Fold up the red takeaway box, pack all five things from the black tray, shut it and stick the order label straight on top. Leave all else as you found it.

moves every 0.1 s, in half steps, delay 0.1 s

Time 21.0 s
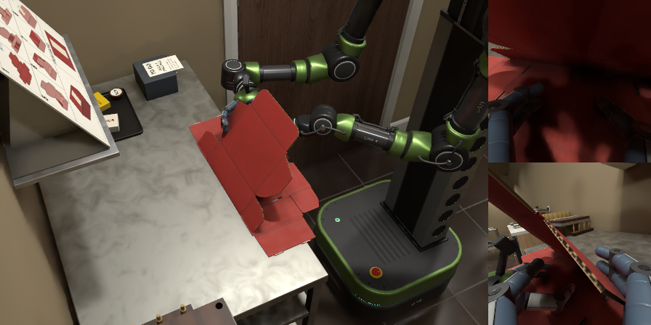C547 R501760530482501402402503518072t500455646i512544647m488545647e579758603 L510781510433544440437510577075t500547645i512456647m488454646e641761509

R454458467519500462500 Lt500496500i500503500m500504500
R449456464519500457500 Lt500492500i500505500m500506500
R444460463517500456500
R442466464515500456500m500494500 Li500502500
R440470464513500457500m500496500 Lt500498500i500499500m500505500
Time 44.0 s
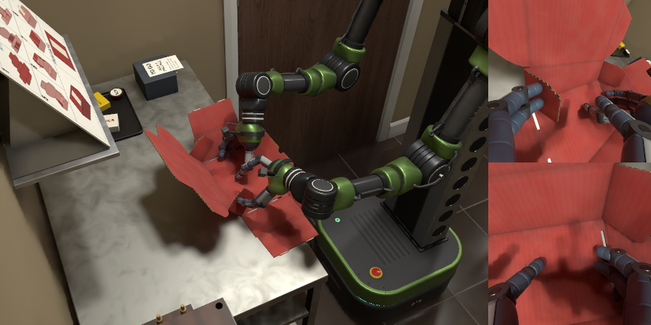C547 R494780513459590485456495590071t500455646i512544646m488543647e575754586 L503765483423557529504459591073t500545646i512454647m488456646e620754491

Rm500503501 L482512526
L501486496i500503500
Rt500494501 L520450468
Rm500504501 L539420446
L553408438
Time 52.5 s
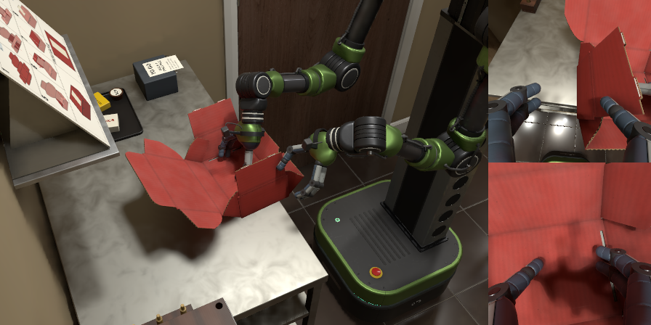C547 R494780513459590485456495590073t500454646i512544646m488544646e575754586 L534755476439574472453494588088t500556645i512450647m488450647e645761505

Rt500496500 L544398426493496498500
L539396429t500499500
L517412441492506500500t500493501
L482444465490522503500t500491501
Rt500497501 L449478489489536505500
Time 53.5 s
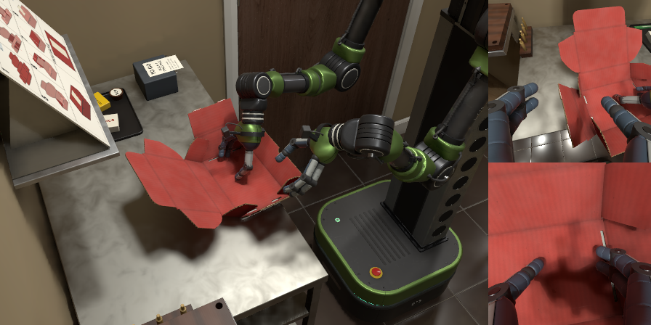C547 R494780513459590485456495590072t500455645i512544646m488545647e575754586 L526734464428568486484504599088t500554645i512448647m488448647e623755489

L419528514491542507500
Rm500498501 L418550510493536506500
L422578505495526505500
L433600498
L453592494
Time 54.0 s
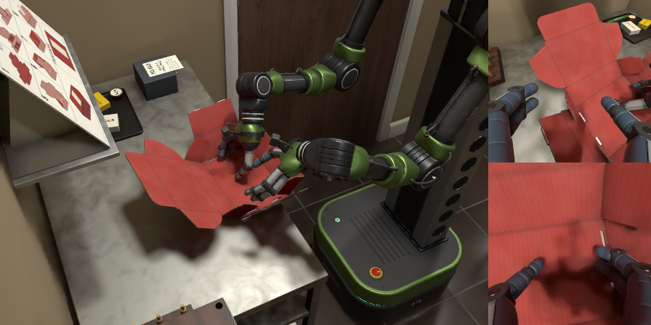C547 R494780513459590485456494590072t500455645i512544646m488544647e575754586 L508744466423564503512510599088t500554645i512448647m488448647e613751485

L476560496
L491524498500500500500
hold
hold
Rm500498500
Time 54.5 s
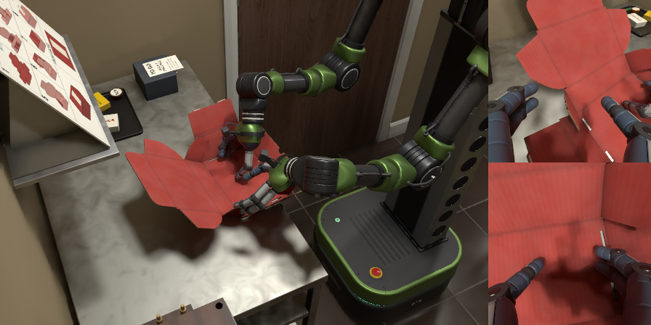C547 R494780513459590486456494590072t500455645i512544646m488544647e575754586 L504754466423564503513510599088t500554645i512448647m488448647e613751486

hold
Rt500497501 L500502500
hold
R501524504e504492501 Le502492501
Rm500497501e507484502 Le505484503
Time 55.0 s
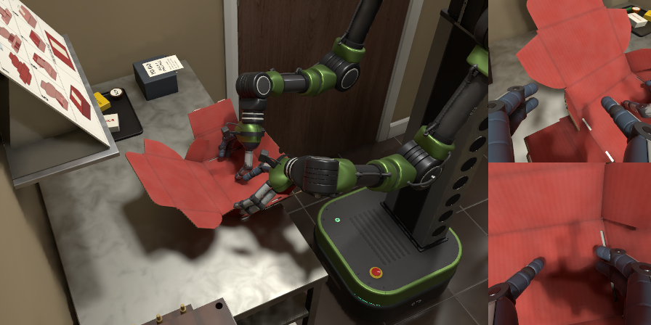C547 R494780513459590485456495590072t500455646i512544646m488544646e575754586 L504754466423564503513510599088t500554645i512448647m488448647e613751486

Re507474504 Le508476506
R503526503e509468504 L500502500e510470506
Re509464504 Le512466507
Re510458506 Le512462507
Rm500498500e509456504 Le512458507
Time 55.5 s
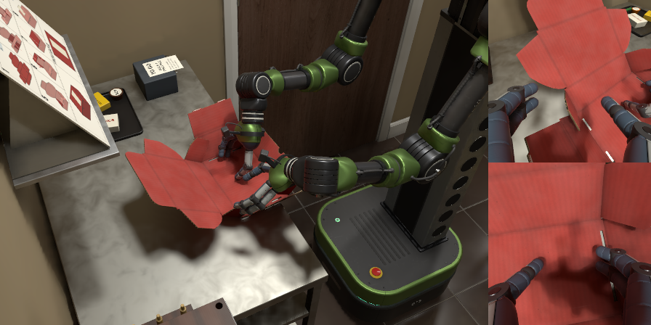C547 R494780513459590485456495590073t500454646i512544646m488544647e576749587 L504754466423564503513510599088t500554645i512448647m488448647e615746487

Re507452504 Le512456507
Rt500498500e507452502 Le512454507
Re505452503 Le510456506
R503524503e504454501 Le510458506
Re502460499 Le507462504
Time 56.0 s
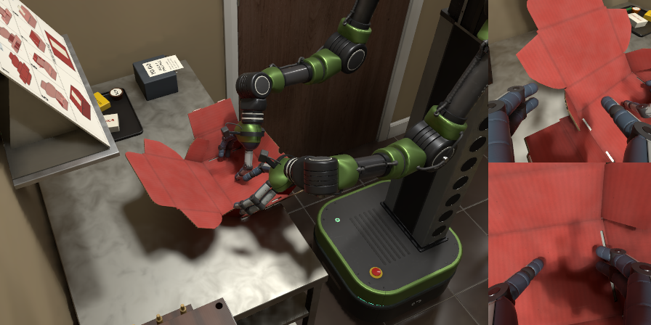C547 R494780513459590485456495590073t500454645i512544646m488544646e578739588 L504754466423564503513510599088t500554645i512448647m488448647e617736488

Rt500498501e502464499 Le505468505
Rm500497501e502472499 L500498500e505474503
R503522503 Le502482501
hold
hold
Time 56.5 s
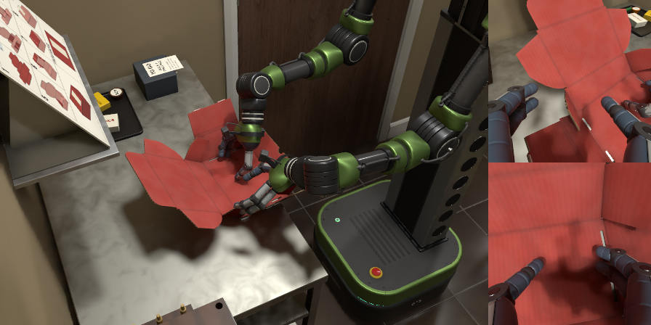C547 R494780513459590485456494590073t500454645i512544646m488544646e578731589 L504754466423564503513510599088t500554645i512448647m488448647e618729489

hold
Rt500499501 L491530498499510496500
L483562498498518492500
L476586496497526490500
L474590497497526488500
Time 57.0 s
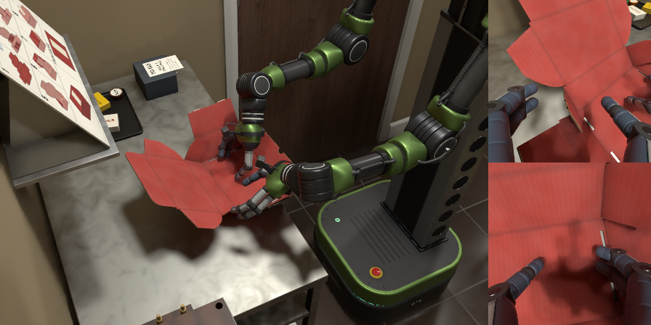C547 R494780513459590485456494590072t500455645i512544646m488544647e578731589 L502760465425566508519510598088t500554645i512448647m488448647e616728488

L477586500497528488500
L479578508496528486500
L484560523497526488500
L487540535497524488500
Rm500496500 L493520543
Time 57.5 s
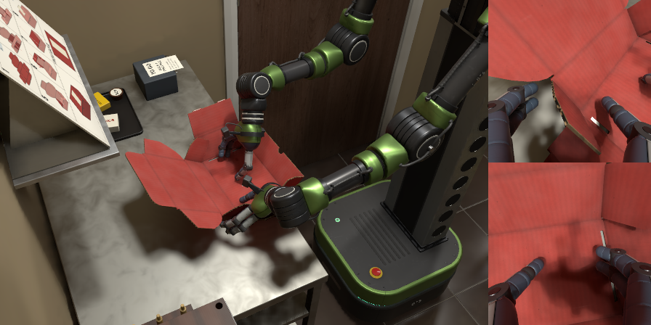C547 R494780513459590485456495590072t500455646i512544646m488544647e578731589 L498777468434572521540510591088t500554645i512448647m488448647e603719481

L499508542
L511502539499502498500
L521498532
L530498527
L534498526496502499500
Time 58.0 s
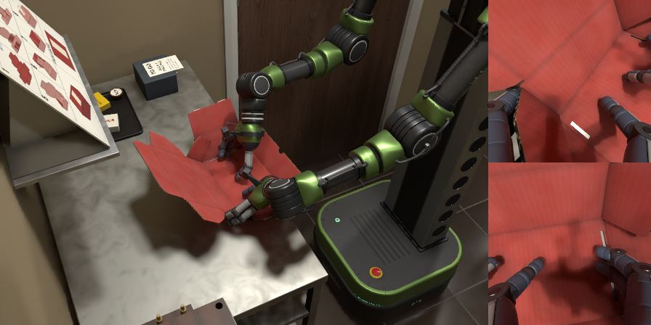C547 R494780513459590485456495590072t500455646i512544646m488544646e578731589 L499779476437574524544510589089t500554645i512446646m488448647e602720484

Rm500496501 L533494522487504497500i500502500
L531492516476506496500i500503501
L528496513474506497500i500505501
Rm500495501 L524500510476506496500
L514508506i500506501
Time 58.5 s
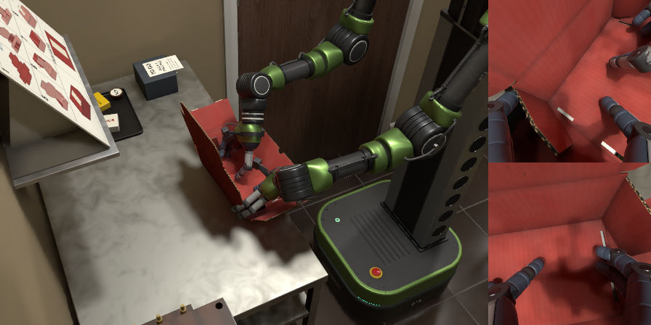C547 R494780513459590485456494590072t500455646i512544646m488544647e578731589 L506778479439577516547520586090t500554645i512445646m488448647e610726489

L507514502i500507501
L504516501496502499500i500508500
Rm500495500 L504516501
Lt500502501i500509500
Li500510501
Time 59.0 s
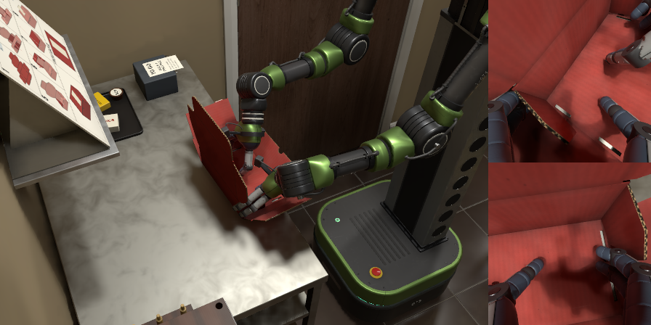C547 R494780513459590486456494590072t500455646i512544646m488544647e578731589 L507778480439578515548521585088t500552645i512445646m488448647e611726491

Lt500503501
Li500511501
R505502503
R511460503 Lt500504500i500511500
R521418507504502499500t500495500i500504500m500501500
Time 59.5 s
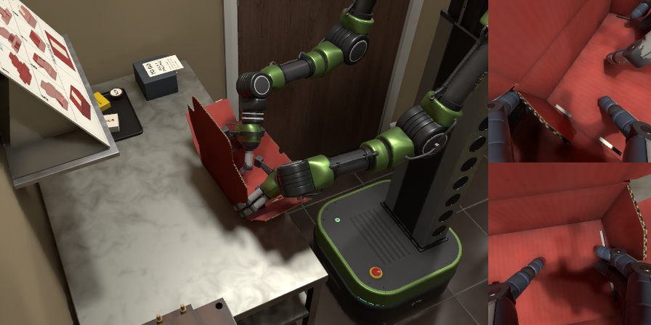C547 R494780513459590486456494590072t500454646i512544646m488542647e578731589 L507778480440578515548521585088t500552646i512446646m488448647e611726490

R529380515498504499500m500506500 Li500511500
R539388537490510492500t500497499m500507499
R547416564481518484500m500505500 Li500509501
R548444584474524480500t500501500m500503500
R551464596471528477500
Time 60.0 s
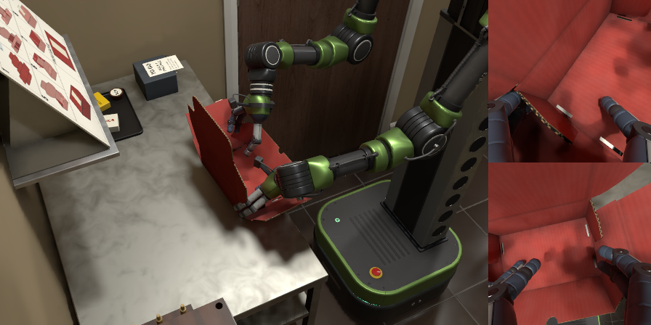C547 R502759520463591483463502593080t500450645i512548646m488547647e582733592 L507778479440578515548521585088t500553646i512448646m488448647e611726490

R550472598469528477500
R549476596469528477500
R543480590469528477500
R536488579469528477500
R524496566469528477500
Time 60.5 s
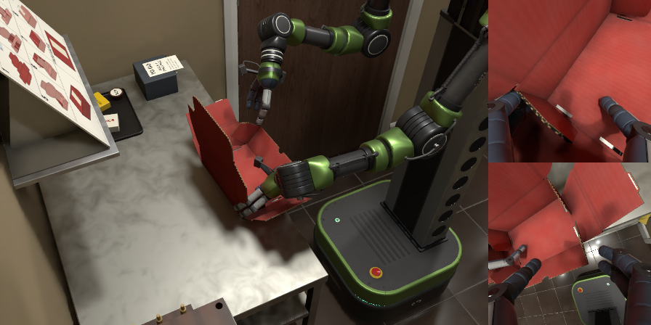C547 R512753540473591468485529594080t500451646i512548646m488548647e598736605 L507778479440578515548521585088t500553646i512448646m488448647e611726490

R515504554471528477500
R506508544471528479500
R499514535471528477500
R493518529469528477500
R487522522469528477500 Lt500503500i500509501
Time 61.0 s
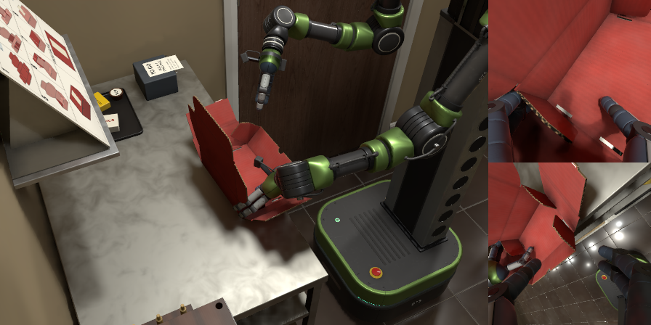C547 R515755550480585452512551585080t500451646i512548646m488548647e610736608 L507778479440578515548521585088t500553646i512448646m488448647e611726490

R485524521469528479500
R485524521469528479500
R485524521469530479500
R487524520469530477500
R487524520471528477500 Li500510501
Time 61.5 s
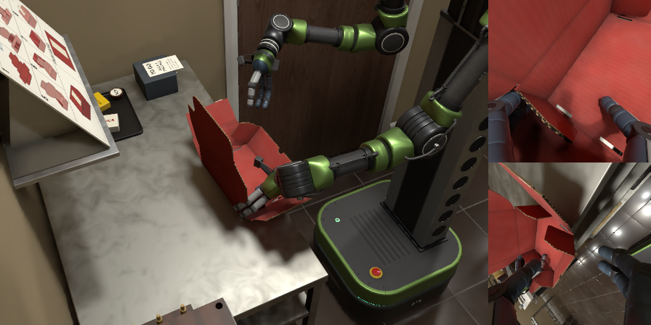C547 R511759555482575437538565566080t500451646i512548646m488548647e614736608 L507778479440578515548521585088t500553646i512448646m488448647e611726490

R487524520469528479500
R487524520469528479500
R486524518469528479500 Lt500503500
R486524518471528477500
R486524518471528477500
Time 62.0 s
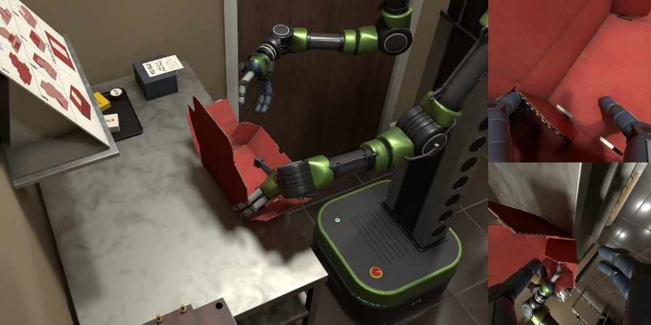C547 R508764558479562425561569540080t500451646i512548646m488548647e617735607 L507778479439578515548521585088t500553646i512448647m488448647e611726490

R489524520469528479500
R489524520469530479500
R485524514469528479500 Li500509501
R480526501472526481500
R473526485479520483500
